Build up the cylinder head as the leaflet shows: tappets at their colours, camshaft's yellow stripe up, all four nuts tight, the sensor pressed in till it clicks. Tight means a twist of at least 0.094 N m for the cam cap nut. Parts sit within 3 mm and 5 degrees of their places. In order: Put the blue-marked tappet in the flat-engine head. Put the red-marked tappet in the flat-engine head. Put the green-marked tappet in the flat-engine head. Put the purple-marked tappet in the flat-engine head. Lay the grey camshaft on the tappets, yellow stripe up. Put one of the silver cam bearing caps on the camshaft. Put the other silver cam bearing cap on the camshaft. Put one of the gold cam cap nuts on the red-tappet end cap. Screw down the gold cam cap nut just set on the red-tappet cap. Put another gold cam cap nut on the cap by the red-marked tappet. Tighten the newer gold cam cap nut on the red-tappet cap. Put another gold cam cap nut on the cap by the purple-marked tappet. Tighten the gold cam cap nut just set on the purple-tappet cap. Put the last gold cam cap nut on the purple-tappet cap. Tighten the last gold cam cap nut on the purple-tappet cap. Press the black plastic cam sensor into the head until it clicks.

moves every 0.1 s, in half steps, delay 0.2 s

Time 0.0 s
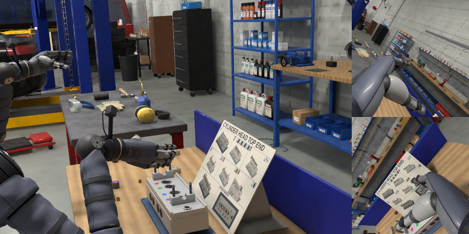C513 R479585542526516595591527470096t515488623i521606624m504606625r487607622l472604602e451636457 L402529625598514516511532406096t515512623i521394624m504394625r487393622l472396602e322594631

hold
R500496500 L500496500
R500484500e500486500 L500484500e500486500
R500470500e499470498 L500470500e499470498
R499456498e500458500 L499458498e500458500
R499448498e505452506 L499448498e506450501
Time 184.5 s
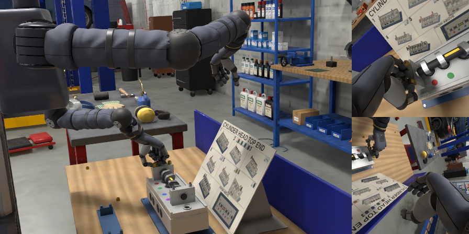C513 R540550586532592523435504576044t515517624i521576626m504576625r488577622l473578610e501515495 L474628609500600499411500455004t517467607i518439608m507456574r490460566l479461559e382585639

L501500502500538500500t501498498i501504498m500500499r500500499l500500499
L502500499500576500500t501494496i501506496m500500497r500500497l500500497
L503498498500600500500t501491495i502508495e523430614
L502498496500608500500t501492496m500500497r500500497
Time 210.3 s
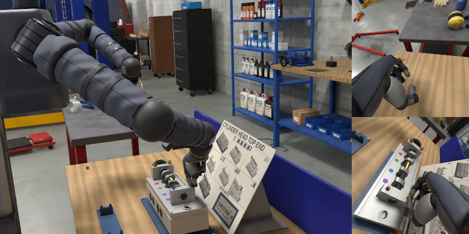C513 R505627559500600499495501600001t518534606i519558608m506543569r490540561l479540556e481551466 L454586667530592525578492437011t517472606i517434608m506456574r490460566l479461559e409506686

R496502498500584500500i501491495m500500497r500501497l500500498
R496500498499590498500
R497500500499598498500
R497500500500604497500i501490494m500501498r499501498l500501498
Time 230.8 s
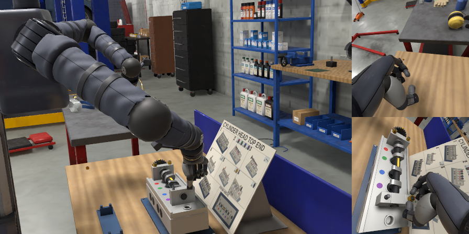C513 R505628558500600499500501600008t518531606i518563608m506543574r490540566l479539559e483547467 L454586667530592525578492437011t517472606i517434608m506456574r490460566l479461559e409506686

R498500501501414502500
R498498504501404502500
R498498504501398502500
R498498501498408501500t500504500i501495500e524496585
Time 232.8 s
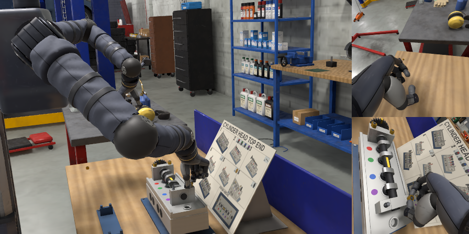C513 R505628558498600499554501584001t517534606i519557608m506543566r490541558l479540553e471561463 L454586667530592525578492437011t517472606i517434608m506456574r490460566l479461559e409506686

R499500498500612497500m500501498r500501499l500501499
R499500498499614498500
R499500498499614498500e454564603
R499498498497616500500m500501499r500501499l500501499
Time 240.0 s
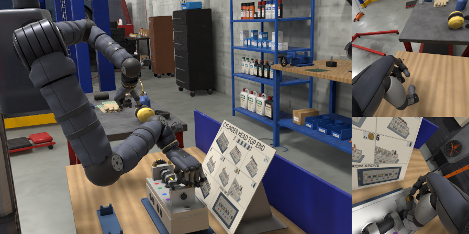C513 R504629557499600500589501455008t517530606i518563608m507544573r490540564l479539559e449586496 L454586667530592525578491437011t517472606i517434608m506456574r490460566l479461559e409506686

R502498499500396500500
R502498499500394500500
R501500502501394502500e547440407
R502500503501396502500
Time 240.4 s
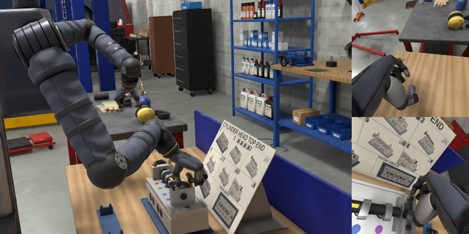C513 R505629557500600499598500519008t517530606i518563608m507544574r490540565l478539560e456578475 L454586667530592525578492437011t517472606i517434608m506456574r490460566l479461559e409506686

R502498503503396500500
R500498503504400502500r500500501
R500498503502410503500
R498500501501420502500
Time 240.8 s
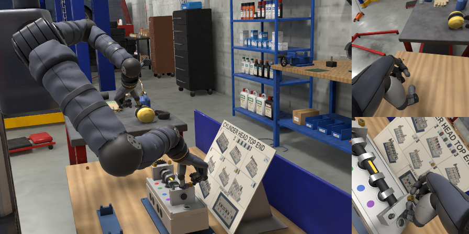C513 R505629558500600499552501585009t517530606i517565608m507544574r490540566l478539560e468563463 L454586667530592525578492437011t517472606i517434608m506456574r490460566l479461559e409506686

R498498501501426502500i500497499
R498498501501428502500e551448523
R500500500501428502500
R503498500501424502500i500497499
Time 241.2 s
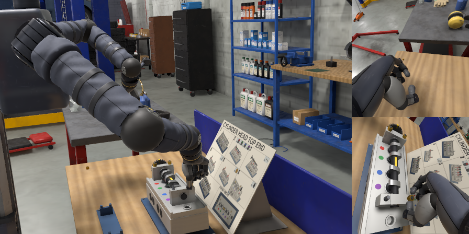C513 R505629558500600499500501600008t517530606i518564608m507544574r490540566l478539560e480551465 L454586667530592525578492437011t517472606i517434608m506456574r490460566l479461559e409506686

R498498501501418502500
R497498502501410502500
R497500502500402500500
R498500501500396500500
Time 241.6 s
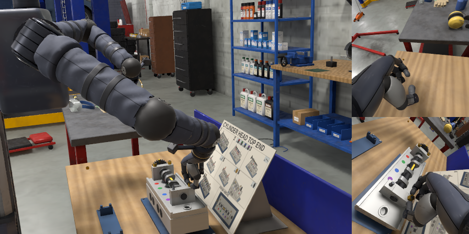C513 R504628559500600500441500581008t517530606i518563608m507544574r490540566l478539560e485551476 L454586667530592525578492437011t517472606i517434608m506456574r490460566l479461559e409506686

R498500501500396500500t500501500e527490599
R498500497498428501500t500504500i500499499
hold
R497500490500500500500t500504500
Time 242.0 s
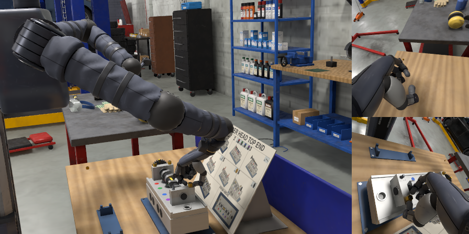C513 R504628560500600500406500533007t517532606i517564609m507544574r490540566l478539560e490550494 L454586668530592525578491438011t517472606i517434608m506456574r490460566l479461559e409506686

R497500490500508500500t501501499i501495498r500500499
R497500490500508500500t501507496i502488494m500500498r500500497l501500498
R495502491497510500500t502514492i504481489m500500497l501500497
R498502491497538500500t503518490i505478486m500500497r500500497
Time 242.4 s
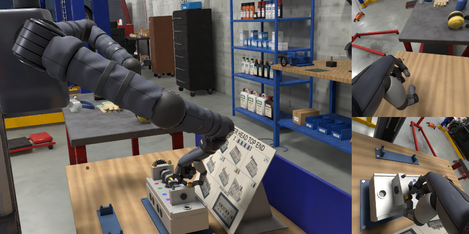C513 R504628560500600501407500537005t517534606i517564609m507544573r490540565l479539559e490550494 L454586667530592525578492437011t517472606i517434608m506456574r490460566l479461559e409506686

R500502490499578498500t503518490m500500497r500500497l501500497
R501502489502602499500t504519489m500500497e475502397
R494502487500610500500t504519489i503485491m500500497r500500497l500500498e472494397
R494502489500602500500m500500497r499500497l500500498
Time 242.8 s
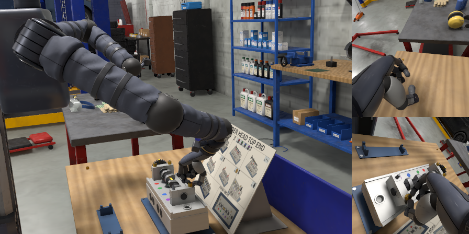C513 R506628560500600499434501575000t515536605i519557605m507544569r491540562l479539556e487551481 L454586667530592525578492437011t517472606i517434608m506456574r490460566l479461559e409506686

R493502491502590499500m500500497l500500498
R493502491502580499500m500500497r500501497l500501498e474500447
R491502492503574500500t508517489i503483490m500500497r500501498l500501498e471510459
R489502496503570500500e465524469
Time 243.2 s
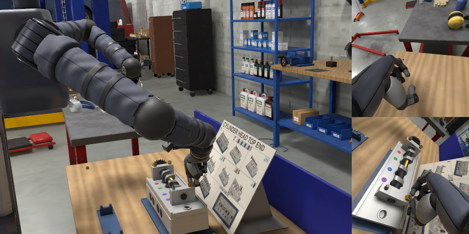C513 R506628559501600498496502600000t512539605i519557606m507544566r490540558l479540553e482550467 L454586667530592525578492437011t517472606i517434608m506456574r490460566l479461559e409506686

R488502497503570500500t509518488i504482489m500501498r500501499l500501499
R488502497503574500500
R486502498502580499500
R482500499502582499500t506514491i503483490r499501499l500501499
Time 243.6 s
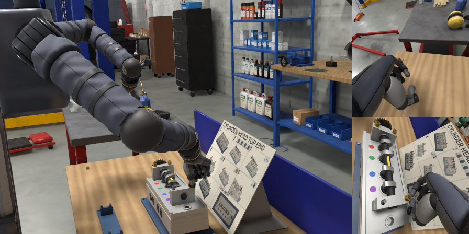C513 R507628558500600499546501589000t514544602i519554605m507545563r490542557l478541552e474557463 L454586667530592525578492437011t517472606i517434608m506456574r490460566l479461559e409506686

R483498501502574499500
R484498502502562499500i504483490r499501499
R484500505502554499500t506516489i504482488
R485500507502552499500e475536533
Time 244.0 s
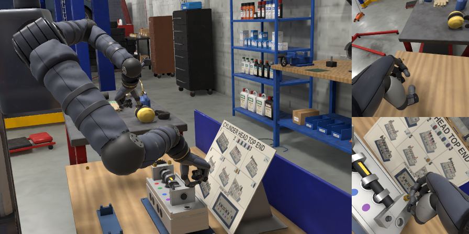C513 R507628556499600499585501552000t514544604i519553606m507545563r490542556l478542551e464569467 L454586667530592525578492437011t517472606i517434608m506456574r490460566l479461559e409506686

R486500508502552499500i504482488r500501500
R487500510502552499500t506517488
R487498510502550499500i504482487
R489498511502550499500i504481487
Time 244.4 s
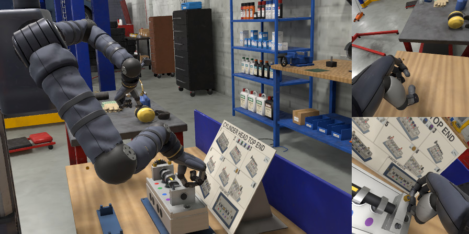C513 R506629556499600499599501516000t514544605i519552607m507545563r490543556l478542551e459576474 L454586666530592525578492437011t517472606i517434608m506456574r490460566l479461559e409506686

R490500513502552499500t507518487
R490500513502552499500i504481486e486522557
R491500515502552499500t507519486i504481485
R493500513502552499500i504480485
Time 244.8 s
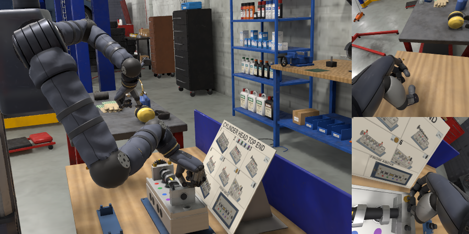C513 R505628555499600500598501479000t514545606i519552608m507545563r490543556l478542551e455581484 L454586666530592525578492437011t517472606i517434608m506456574r490460566l479461559e409506686

R494500515502552499500
R497500515502550499500
R498500517502536499500t506512490i503486489m500500502r500499502l500499501
R498500517502520499500t505497497i500500496m500499507r501496504l501499503
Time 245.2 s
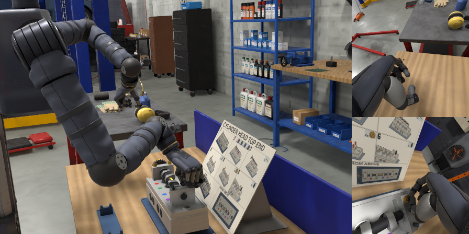C513 R504629555499600500583501444000t513545606i519552608m507545563r490543556l478542551e452585495 L454586666530592525578492437011t517472606i517434608m506456574r490460566l479461559e409506686

R500500516500510497500t502486501i498512500r500498508l501498507
Rt502483502i498513500m500499505r500499505l501498504
R502496516502500499500t503484504r500500503l500499502
Rt505487503i499505501m500500502r500500502l500500502
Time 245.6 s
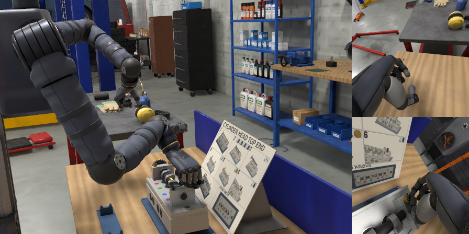C513 R503629556499600500577501436005t513533606i518563607m507543570r490541563l479540556e451585499 L454586667530592525578492437011t517472606i517434608m506456574r490460566l479461559e409506686

Rt505493500m499500505l500500502
R502498499502496499500t503498499r500500502
R502500496502466499500t501500499r500500502l501499502e512492460
R503500498500428500500t499505499i500496499m500500499r500500501l501500501
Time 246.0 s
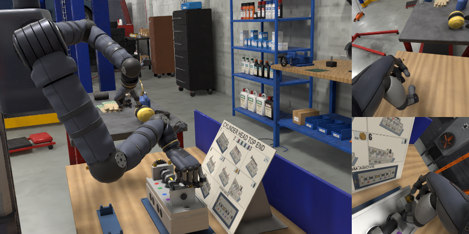C513 R504628558500600501578501437014t518525607i517566608m506543574r490540565l478540558e451585499 L454586667530592525578492438011t517472606i517434608m506456574r490460566l479461559e409506686

R503500498500408500500t499508498i501493497m500500497r500500498l500500498
R503500500500406500500t499501500i500499499m500501500r500500501l500500501e530466402
R501500502500406500500t500499501i500502501r500500501l500500501
R501498502503410500500t500496501i500498501
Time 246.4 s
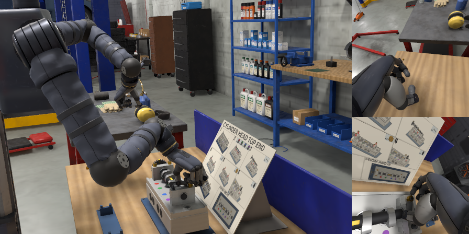C513 R505629557500600499600500500008t517530606i518563607m506543573r490540565l479539559e456580482 L454586667530592525578492437011t517472606i517434608m506456574r490460566l479461559e409506686

R500498500503442500500i500496501m500500501
hold
R498498501501502502500
R498500501500508500500t500505499i501496498m500500499r500500499l500500499
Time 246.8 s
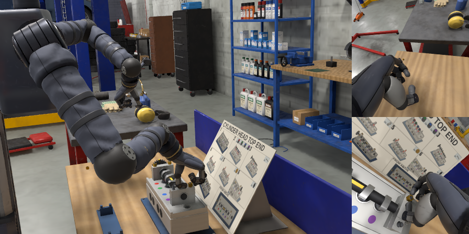C513 R505628557500600500594500533010t517527606i518561609m506544574r490540566l479539560e461574471 L454586667530592525578492437011t517472606i517434608m506456574r490460566l479461559e409506686

R500500500500510500500t501511496i502490494m500500497r500500497l500500497
R499500498500510500500t501509497i502492496m500500497
R499500498502524499500t501507498i501494497m500500497r500500497
R499500498502542499500i501493497m500500497r500500497l500501498e486520534
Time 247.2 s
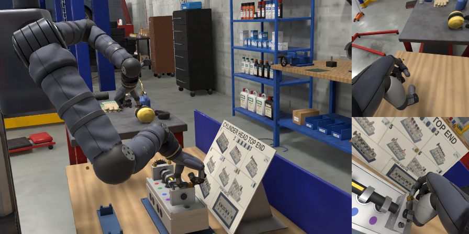C513 R505628557499600500596501527003t518533605i519558606m506543571r490540564l478539557e460575472 L454586667530592525578492437011t517472606i517434608m506456574r490460566l479461559e409506686

R497500500500552500500t501507498i501492497r500501498
R497500500498552501500t501508497i502491496m500500498r500501498
R498502501498552501500t501509496i502489495l501500499
R498502501500552500500t502510495i502488494
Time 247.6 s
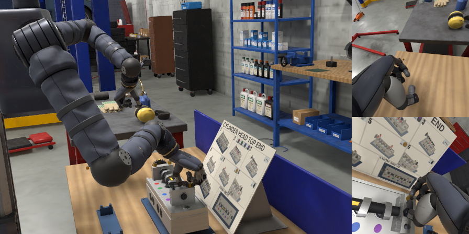C513 R504628557499600500599501488002t517534606i519558608m506544568r490541561l478540555e456580481 L454586667530592525578492437011t517472606i517434608m506456574r490460566l479461559e409506686

R500502500500552500500e488516555
R500502500500552500500t503509495i501490494m500500499r500500499
R500502500497538500500t501504498i499495498
R500502500498522501500t501499500i499500500m500500501r500500501
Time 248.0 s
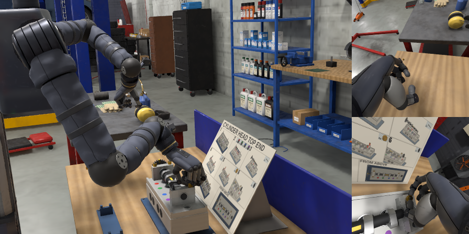C513 R504628557500600501590501456002t515534606i521558608m506544568r490541560l479540555e453584492 L453586667530592525578492437011t517472606i517434608m506456574r490460566l479461559e409506686

Rt501497500i500502500m500500501r500500501
R501502502500502500500t501496501i500504500
Rt501495501i499505500
Rt501495500i499506500m500500502r500500502l500500502
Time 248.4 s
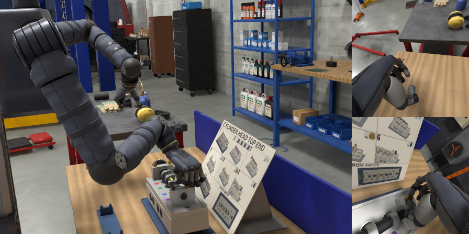C513 R504628557500600500585501448006t516530607i519561608m506544568r490541561l479540555e452584495 L454586667530592525578492437011t517472606i517434608m506456574r490460566l479461559e409506686

Rt501498500i498504500m500500504l500499503
R500498500m500500505l500499504 Lt500501500
R502484499500498500500t501501500r500500502
R503464498499494498500m500500502
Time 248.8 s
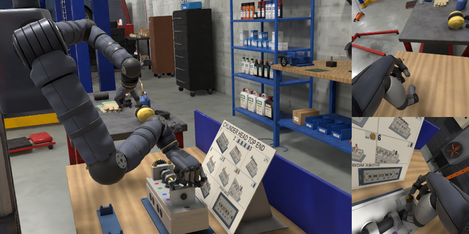C513 R504628557500600500585500448012t517527607i517566608m506543573r490541563l479539558e452584495 L454586667530592525578492437012t517472606i517434608m506456574r490460566l479461559e409506686

R512442496496486495500r500500502l500500501
R524430491493476495500e538480478
R537430486492470493500r500500502e548472467
R548436480492466493500r500499501
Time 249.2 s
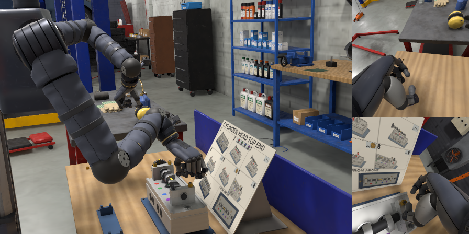C513 R507617556502600498590497457012t517528607i517566608m506543574r490541565l479539559e456582492 L454586667530592525578491437012t517473606i517434608m506456574r490460566l479461559e409506686

R555446480492466493500
R555454480493466491500
R552462479493466491500
R552466479494464489500
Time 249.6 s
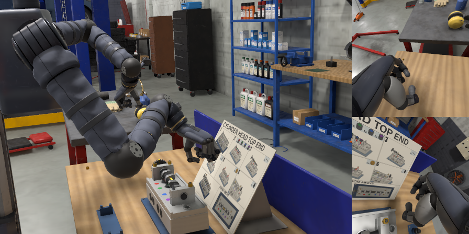C513 R520604551511599493598488484011t517528607i517566608m506543574r491540566l479539559e465575484 L454586667530592525578492437012t517473606i517434608m506456574r490460566l479461559e409506686

R552468479495464491500
R551470478497466490500
R551474478497466490500
R554474478499466488500e514458446
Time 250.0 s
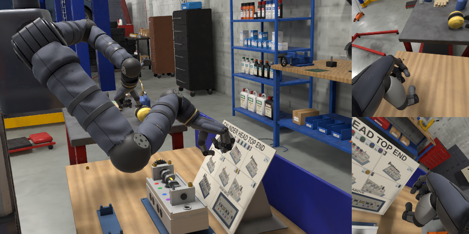C513 R530598548518598493598482507011t517528607i517566608m506543574r491540566l479539559e470568473 L454586667530592525578492437012t517473606i517434608m506456574r490460566l479461559e409506686

R555474477499466488500e512454447
R559476474499466488500
R565476472500464487500
R569476471501464489500
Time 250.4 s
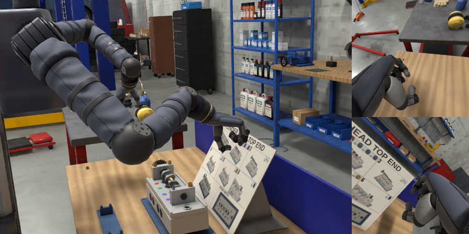C513 R542593543528596497591475532011t517528607i517566608m506543574r491540566l479539559e472559463 L454586667530592525578492437012t517473606i517434608m506456574r490460566l479461559e409506686

R571476470503468490500
R571478470503470490500
R561482475501476492500
R546486481502484493500
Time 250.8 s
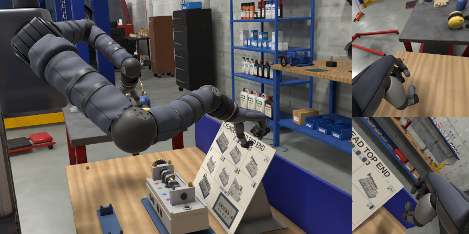C513 R559587536536593506577467555011t517528607i517566608m506543574r491540566l479539559e475550456 L454586667530592525578492437012t517473606i517434608m506456574r490460566l479461559e409506686

R524494489502490496500
hold
hold
R500500500
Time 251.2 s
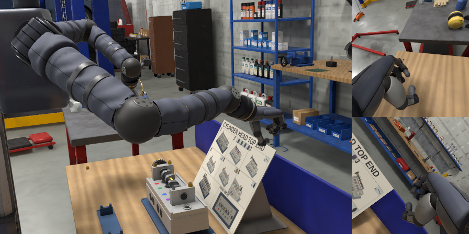C513 R564586535538592509572465559011t517528607i517566608m506543574r491540566l479539559e476546455 L454586667530592525578492437012t517473606i517434608m506456574r490460566l479461559e409506686

hold
hold
L502500499500498497500
L503502500501494494500
L504502499502490493500
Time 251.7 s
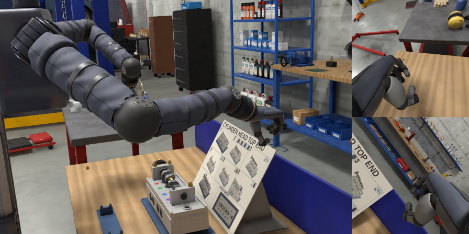C513 R564586535538592509573465559011t517528607i517566608m506543574r491540566l479539559e476546455 L454586667531592525578491438012t517473606i517434608m506456574r490460566l479461559e409506686

L507502499503488490500
L509504498501486489500
L509506498500482484500e498516501
L510506500501478482500e498520501
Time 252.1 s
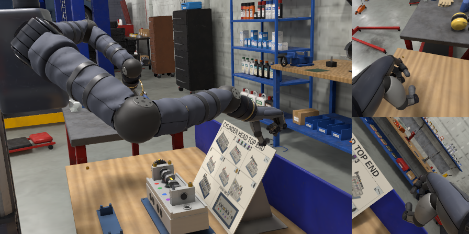C513 R564586535538592509573465559011t517528607i517566608m506543574r491540566l479539559e476546455 L456587667535589530583485446012t517473606i517434608m506456574r490460566l479461559e410507685

R498498501 L508506501502474480500e497520500
L510506500503472478500
L510508500503468475500e503520498
Re502496499 L512510499503466475500e500526500
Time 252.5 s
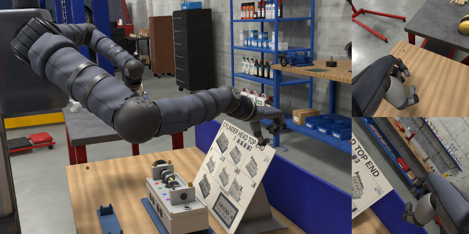C513 R564586535538592509573465559011t517528607i517566608m506543574r491540566l479539559e476546455 L458588667542582539589472463012t517473606i517434608m506456574r490460566l479461559e410511686

L510510500502462473500e500528497
L508510501502458470500e498528497
L506514501504454469500e498534497
L503514500504450469500e496530498
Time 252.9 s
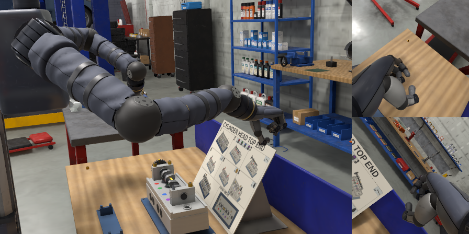C513 R564586535538592509573465559011t517528607i517566608m506543574r491540566l479539559e477546454 L460589668544573552589457485012t517473606i517434608m506456574r490460566l479461559e410516685

L502516499502448468500e493534498
L501518502504444466500e493530498
L497520502504440466500e490532497
L494520502504436466500e489536496
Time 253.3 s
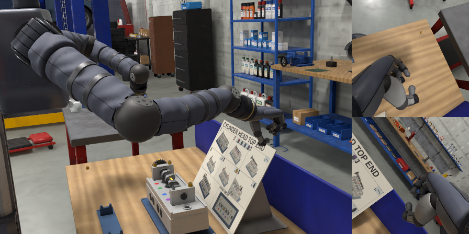C513 R564586535538592509573465559011t517528607i517566608m506543574r491540566l479539559e477546454 L460593669534560572573435521012t517473606i517434608m506456574r490460566l479461559e409523685

L490524500504432466500e486538496
L489526499504430466500e483538495
L487526500504428466500e481536495
L483528501505424468500e481534495
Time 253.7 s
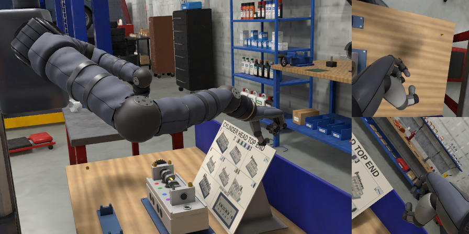C513 R564586535538592509573465559011t517528607i517566608m506543574r491540566l479539559e477546454 L458597669511553584542421545012t517473606i517434608m506456574r490460566l479461559e406531683

L480532500507420469500e478536494
L480534500507418469500e477536493
L479534499508416471500e474536493
L477534500509416473500e473536491
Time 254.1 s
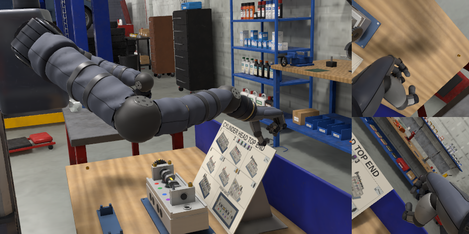C513 R564586535538592509573465559011t517528607i517566608m506543574r491540566l479539559e477546454 L453604669473551582493415551012t517473606i517434608m506456574r490460566l479461559e402539682

L477538500510414474500e470534491
L476538501511412476500e469532489
L475538504513410477500e467530490
L475538507515410478500e464528490
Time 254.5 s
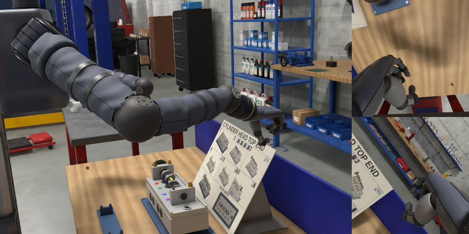C513 R564586535538592509573465559011t517528607i517566608m506543574r491540566l479539559e477546454 L445613668434555551447418521012t517473606i517434608m506456574r490460566l479461559e396546680

L474538513517410479500e464526490
L473540514516410482500e463524488
L474540518520412484500e463524488
L472538522522412486500e463522488
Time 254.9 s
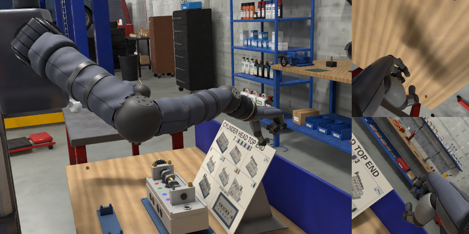C513 R564586535538592509573465559011t517528607i517566608m506543574r491540566l479539559e477546454 L439622669422562508439427470012t517473606i517434608m506456574r490460566l479461559e388552678

L470536526523414487500e460518488
L465534530524414489500e460514488
L463534534524416489500e459512489
L461532538525420490500e461512490
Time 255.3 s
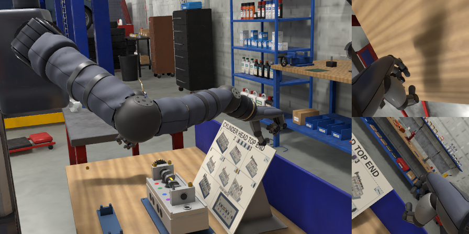C513 R564586535538592509573465559011t517528607i517566608m506543574r491540566l479539559e477546454 L434629673432570476462439431012t517473606i517434608m506456574r490460566l479461559e380556675

L458528541528422493500e461510490
L455526543529424492500e463508488
L452524545529428495500e463504488
L449520545529430495500e466504489
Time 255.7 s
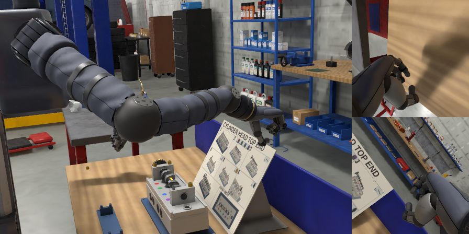C513 R564586535538592509573465559011t517528607i517566608m506543574r491540566l479539559e477546454 L425636682461582457512458410012t517473606i517434608m506456574r490460566l479461559e371558673

L446518545530434497500
L445516543529438498500
L445512543529442498500
L444508542529446498500
